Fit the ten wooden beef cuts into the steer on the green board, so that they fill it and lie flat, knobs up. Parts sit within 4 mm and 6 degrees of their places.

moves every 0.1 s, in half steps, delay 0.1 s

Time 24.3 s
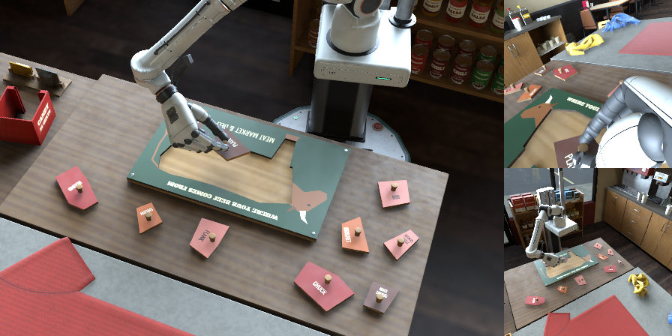C551 R481848556574568503504500400003t521549676i522581679m509564589r486561579l469559572e510759628

R540500487500462500500
R539500488500462500500
R536504488500464497500
R536510488500466497500
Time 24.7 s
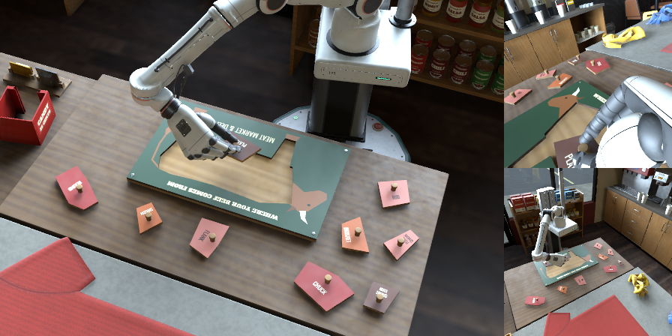C551 R488848554569568524532500405003t521549676i522581679m509564589r486561579l469559572e510767620

R532520490501470498500
R526528493500478500500
R515526497498486499500
R508514499
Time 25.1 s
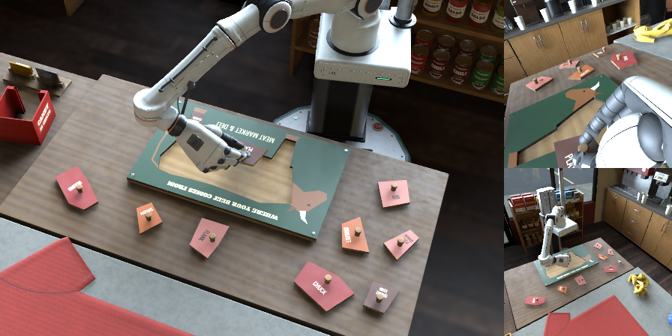C551 R494854553563568537550500414003t521549676i522581679m509564589r486561579l469559572e511776613

R504504501
hold
R502498501
hold
hold
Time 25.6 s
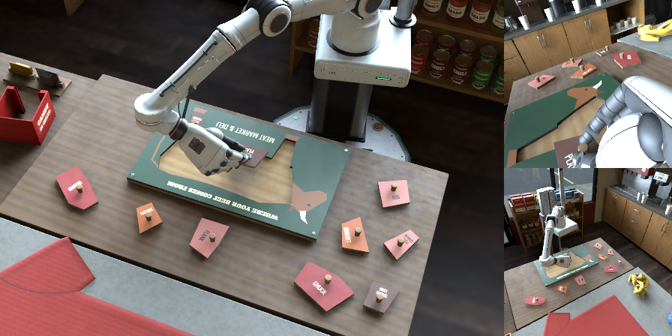C551 R494855552563567538551500414003t521549676i522581679m509564589r486561579l469559572e511779612

R500508503498506499500t503514496i503483494
R499518504497510497500
R499518504
R500510503
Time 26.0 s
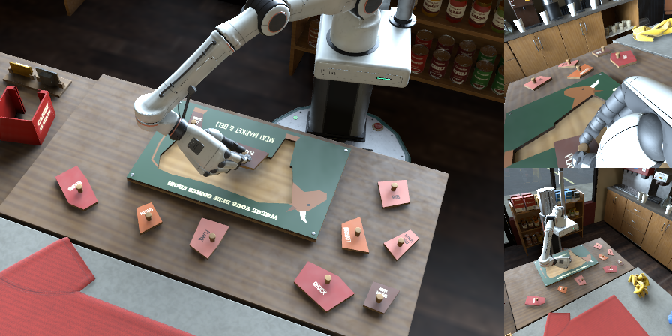C551 R494858553566567534548498412003t522548676i523581679m509564589r486561579l469559572e511779613

R502506501
R502506501
R502508501
R503508503
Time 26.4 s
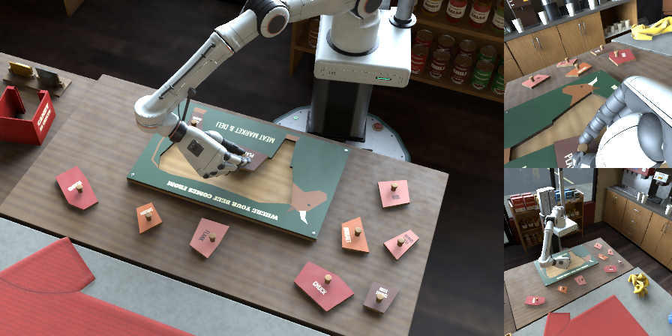C551 R494860553566567534548498412003t522548676i523581679m509564589r486561579l469559572e510781613

R505506504
R505506507
hold
hold
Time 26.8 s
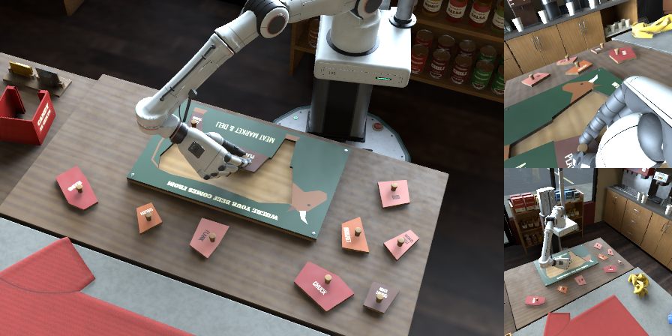C551 R494862553566567534548498412003t522548676i523581679m509564589r486561579l469559572e510781613

Rt502511497i502488496
R502496501t500504499i500496499
Rt500499500i500501500
R502492501t500499500i500501500
R498472499t500498500i500502500
R501454490500502500500t501498500i500502500
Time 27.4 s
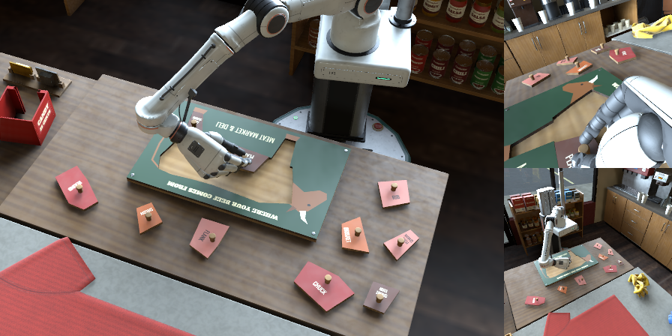C551 R494861553566567534548498412006t521547677i523583679m509564589r486561579l469559572e510781613

R518456466500506500500t500495500i499507500m500499502r500499502l500499502
R542470441500510500500t500490500i499512499m500501505
R554484423502514501500t500486500i499516499m500499507r500497509l500499506
R561494418502516501500t500490500m499498511r500498506l502496506
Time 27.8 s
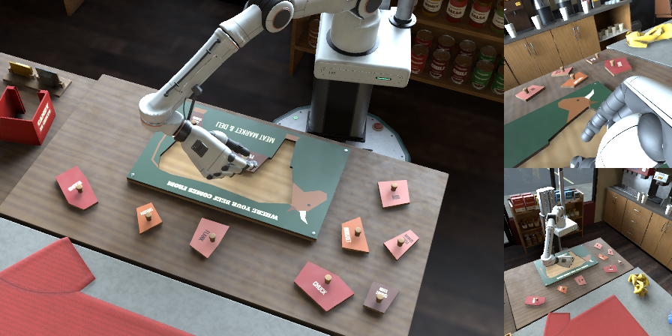C551 R499853544568567531543498410018t522539677i522591678m509564593r486560581l468558574e513775611

R562498417500518500500t500496500i499506500l501498508
R561498418500518500500m499501505r500498505
R561498418499518502500m500500503l500501504
R562500417499518502500m500500503r500499504
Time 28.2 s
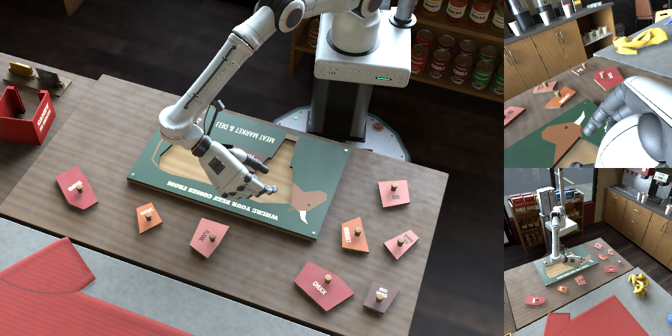C551 R513853525571566523532499405028t522532677i521601678m509562602r486557589l469556582e519770605

R561498418499518502500r500500503l501500502
R564498415499518502500m500500502r500501502
R562498417499518502500r500501502l501499501
R562500417499518502500
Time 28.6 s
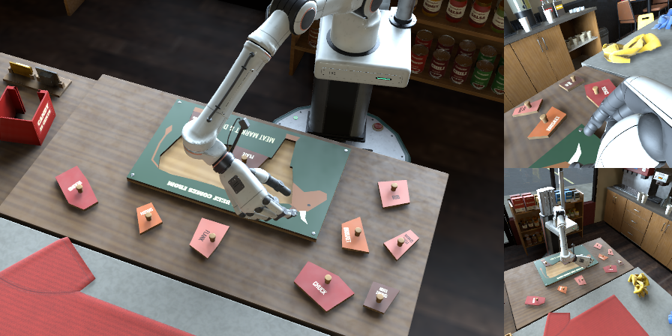C551 R526853506573567515520500402028t522533677i521601678m509561605r486557593l470556584e527767599

R562500417499518502500
R562498417500518500500
R562498417500520500500
R562498417499520502500
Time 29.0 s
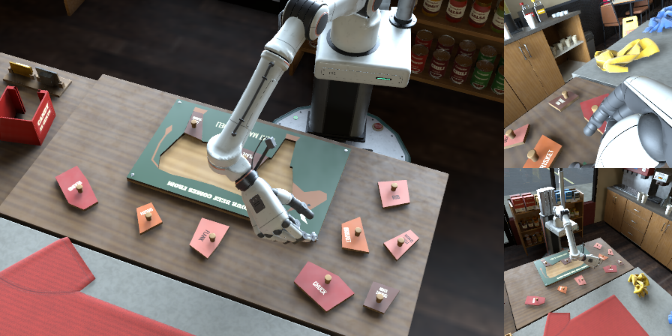C551 R540853487575566507508501400028t522533677i521601678m509561605r486557594l470555585e535767594

R562498417499518502500
R561498415497518500500
R560500417497518500500
R561500418499518502500
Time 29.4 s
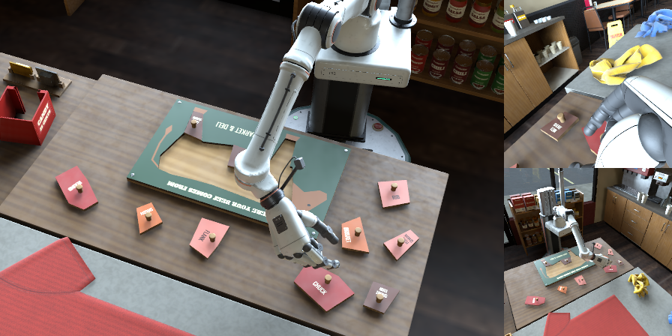C551 R553853468575566497496500400028t522533677i521601678m509561605r486557594l470555585e543770588

R560502420499518502500
R555506426499518502500
R545512441499516502500
R533516457497512500500
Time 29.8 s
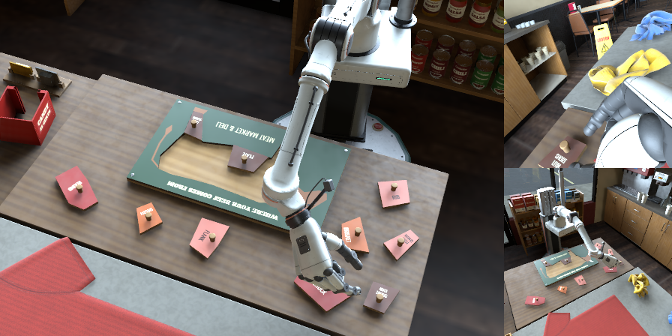C551 R566854451574566489485501401028t522533677i521601678m509561605r486557594l470555585e551776582

R517516477
R505508491
R498502499500502500500
hold
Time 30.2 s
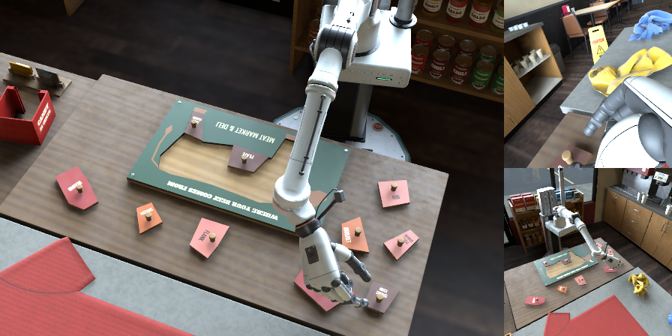C551 R569857446574566486481500402028t522533677i521601678m509561605r486557594l470555585e554780580

hold
hold
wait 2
R499500502
hold
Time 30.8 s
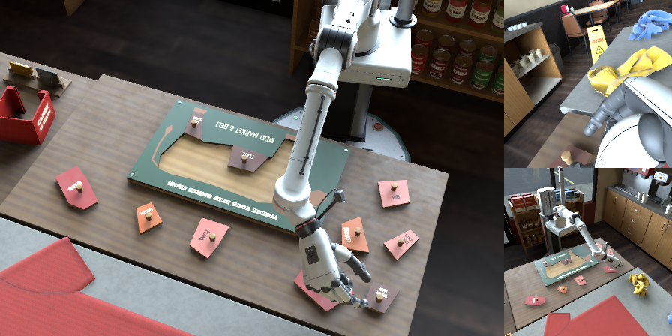C551 R569857446574566486481500402028t522533677i521601678m509561605r486557594l470555585e554780580

R497498503
hold
hold
R521506500t500503500i500498500
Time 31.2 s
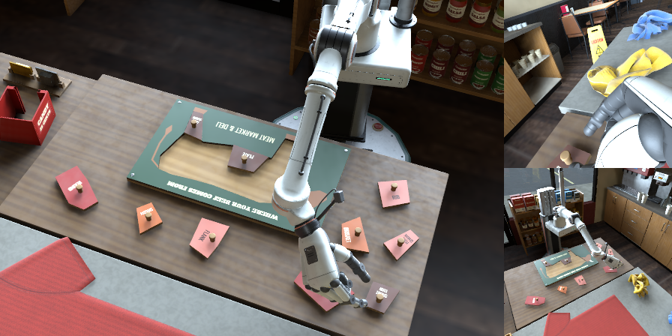C551 R569857446574566486481500402028t522533677i521601678m509561605r486557594l470555585e554780580

R539514497t500505500i500495500
R545522496
R537524497t500504500i500495500
R524522499t500504500i500495500
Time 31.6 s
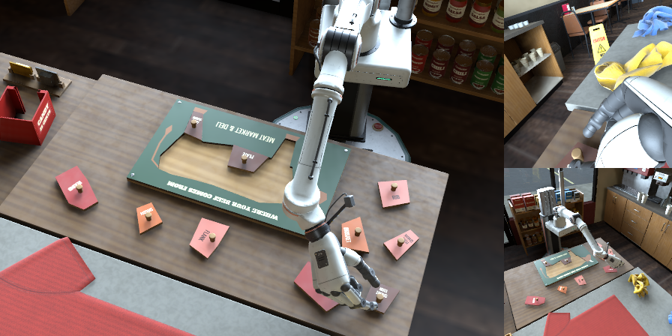C551 R576861445573566486481500402021t522537677i522597678m509561605r486557594l470555585e557781579

R514514499i500495500
R504506501t500504500i500495500
Rt500504500i500495500
Rt499504500i500495500
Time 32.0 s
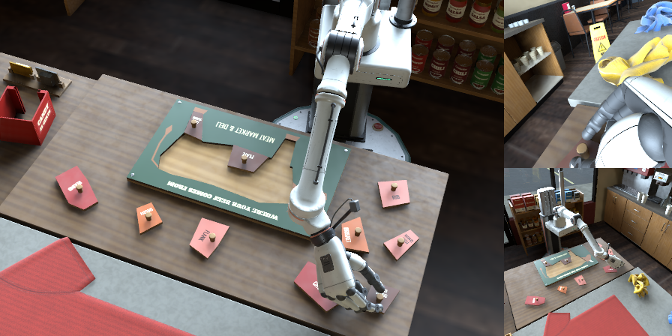C551 R579864445574566486481501402014t522541677i522592678m509562605r486557594l470555585e559783578

Rt499504500i500494500
Rt499504500i500494500
Rt500504500i500494500
Rt500504500i501494500
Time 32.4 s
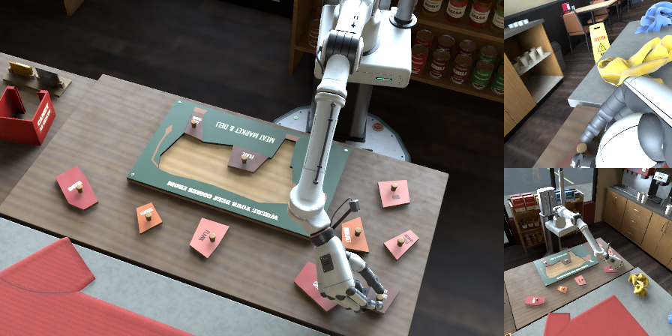C551 R579864445574566486481500402006t521546677i522585678m509562605r486557594l470555585e559783578

Rt500501500i500498500
R502494501t501506498i501494498m500500499r500500499l500500499
R500474503t501512496i502489495m500499495r500500496l501500496
R496452505t501515495i502485494
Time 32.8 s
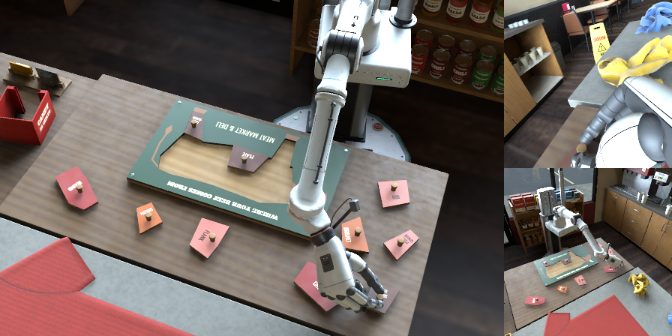C551 R579863444574566486481501402004t521547677i522582678m509562605r486557593l470555584e559783578

R480432517i502486495m500500495r500500496l501501496
R463430534t501515496m500500495r500500496l501501496
R442446553500498500500t502515496r500500496
R428474567500496500500m500500496r500501496l501501497
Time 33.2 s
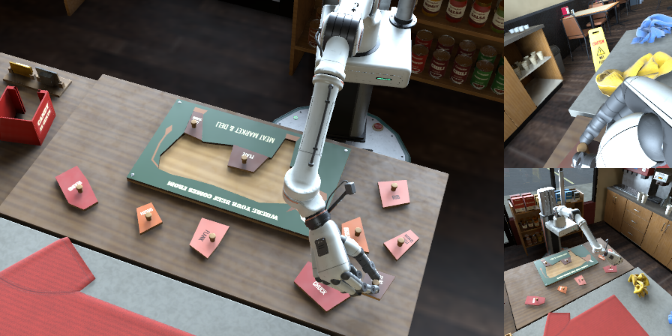C551 R573850449573566485480500402002t521548676i523582678m509562598r486557588l470556579e557771581

R421492572m500500496r500501496l500501497
R420496574501496498500
R418498575m500500496r499501496l500501497
R420500574500494500500m500500496l500501497
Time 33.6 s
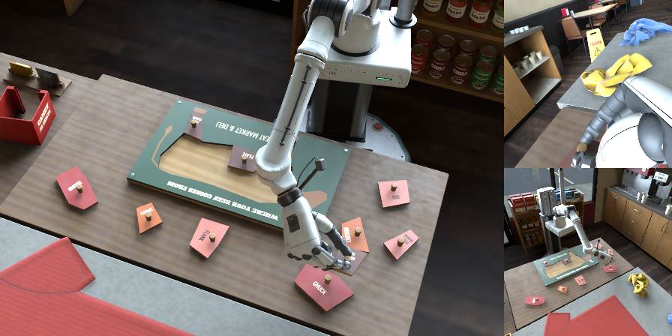C551 R556848464573566486481500402002t521549676i523582678m509562594r486557583l470557575e550761588

R420500574
R418498575m500501497r500502498l500501498
R421498575501496498500
R420500574501494498500
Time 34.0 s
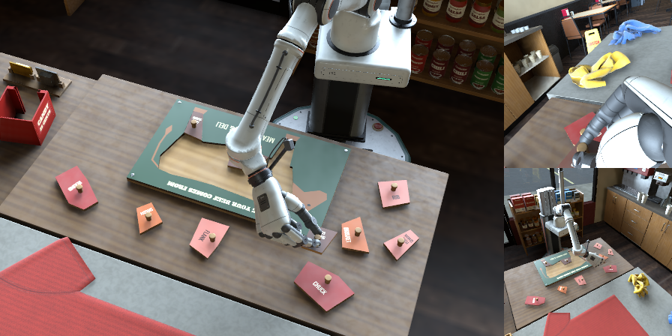C551 R538848480573567487483499401003t521549676i523582678m509563590r486559580l469559572e541756595

R420500574m500501499r499502499
R420500574
R418500575500496500500
R420500574
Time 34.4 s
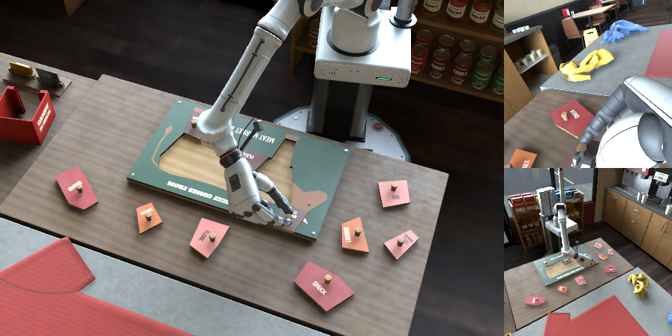C551 R521848496574566488485499401003t521549676i523582678m509564589r485561579l469559572e532755602

R421500572503496500500
R421500572503496500500
R420500574500496500500
R418498575500496500500
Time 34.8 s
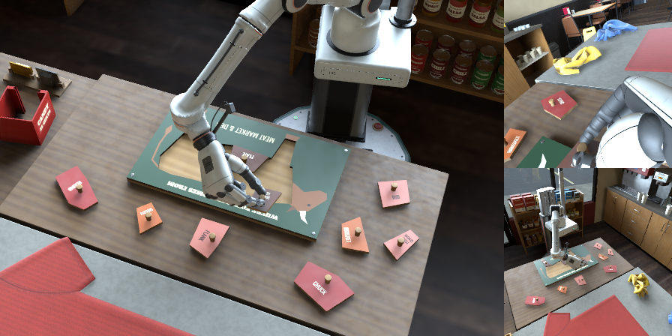C551 R503848511574567490487500401003t521549676i523582678m509564589r485561579l469559572e524757609

R421498575
R424500572501496498500
R421500572
R422502570500496500500
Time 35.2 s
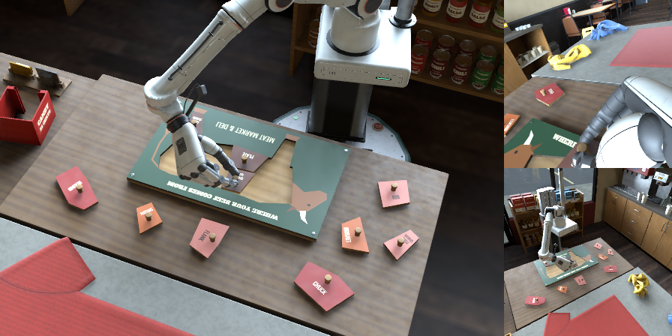C551 R485848527574566492489500401003t521549676i523582678m509564589r485561579l469559572e515762616

R426506569
R434514562
R454524545500498500500
R474532528
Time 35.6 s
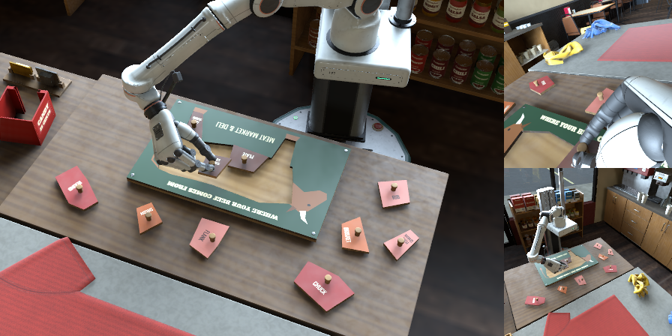C551 R469851541574566492490500401003t521549676i523582678m509564589r485561579l469559572e507771623

R490526512
R499512504
hold
hold
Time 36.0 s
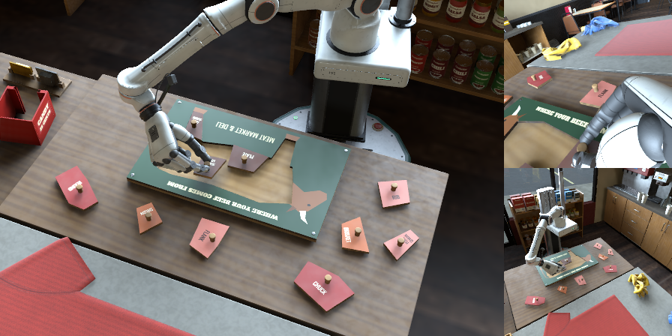C551 R467856543575566493490500400003t521549676i523582678m509564589r485561579l469559572e504778624

hold
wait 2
R504496501
hold
R503498500
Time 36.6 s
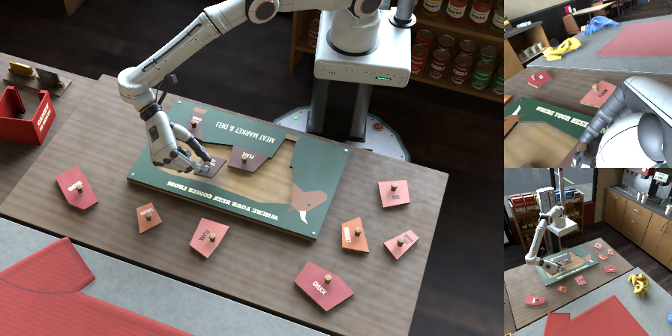C551 R467855543574566493490500400003t521549676i523582678m509564589r485561579l469559572e504778624

hold
hold
R500506503504502498500
R499514502507504498500
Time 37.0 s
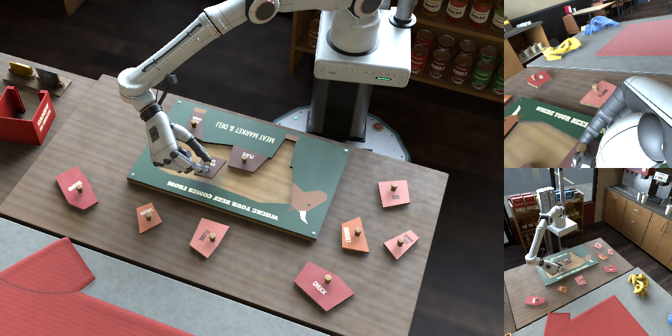C551 R467856543575566493490500400003t521549676i523582678m509564589r485561579l469559572e504778624

R499514502506502500500t503515496
R502510501
R503508503
R503508503
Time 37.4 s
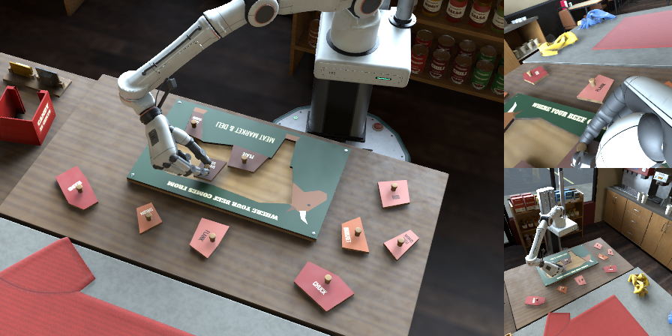C551 R467859543575566494489504401003t522549676i523582678m509564589r485561579l469559572e504780624

R502508501
R503506500500502500500
R505506497
R507506495
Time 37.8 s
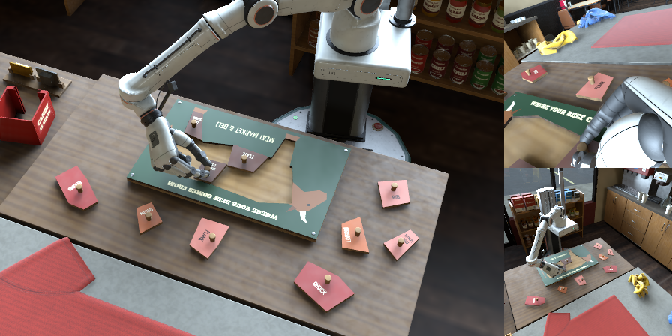C551 R467861543575566494488504401003t522549676i523582678m509564589r485561579l469559572e504781623

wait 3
Rt502511497i502490497
Rt501504499i501496499
R502496501t500499500i500501500
R502490501t500499500
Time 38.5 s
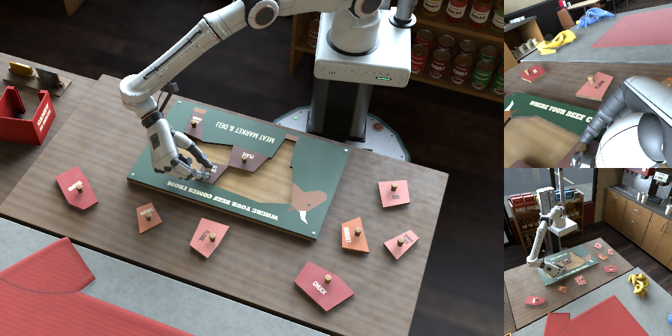C551 R467862542575566494488504401004t522548677i523582678m509564589r485561579l469559572e504781623

R499474502t500498500i499502500
R500456497t500498500i499502500
R519454474t500495500i499506500m500499502r500499502l500499502
R543464450t500490500i499512500m500500503
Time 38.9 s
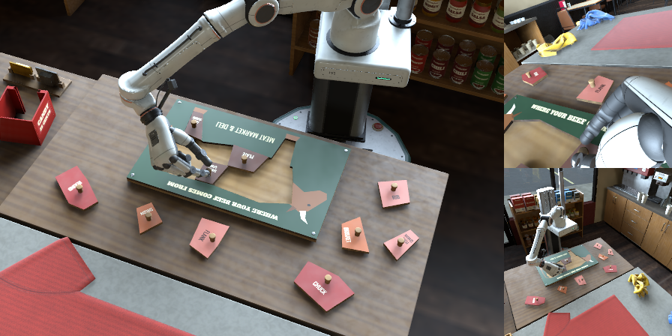C551 R467857542575566494488504401007t522546677i522584678m509564589r485561579l469559572e504779623

R559482430t500488500i499514500m500498510r500497509l500499506
R565494426499498502500m500499506r500498506l502496506
R567498423i500505500m499499510l501498508
R566498425m499500507r501498505
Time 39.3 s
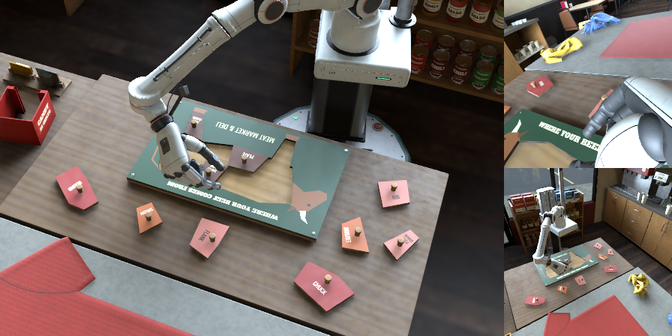C551 R478853528575566494489504401025t522534677i521598678m509562597r486558587l469557577e510773617

R566496425m500500507l500501504
R569498425497500500500r500499504
R566498425m500500502r500500502l501500502
R567498423r500501502
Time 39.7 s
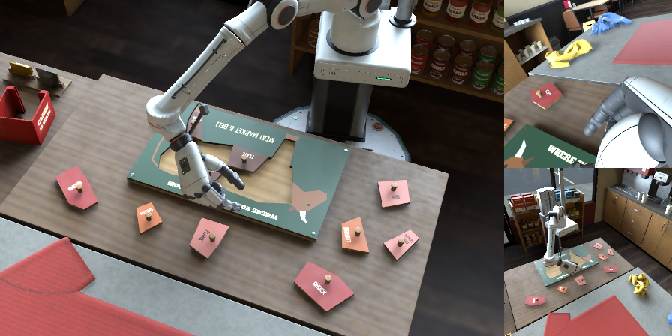C551 R492853511575566494490503401027t522533677i522600678m509562604r486556591l469556583e516771609

R567498423499500502500r500501502l501499501
R566498425
R566498425
R567498423496500502500
